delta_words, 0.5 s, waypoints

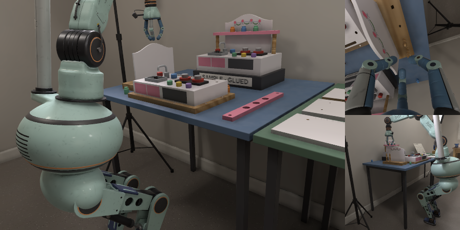R -102 62 1446, 1 100 0, 10 0 100, 29, tips 0 -22 146, 19 11 147, -19 11 147. Base. Camera 1060, -2 32 95, 100 7 0

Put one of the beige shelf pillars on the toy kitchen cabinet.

R right 24 down 99 away 41 ccw 2 tipleft 1 open 1t500500500i500500500m500500500
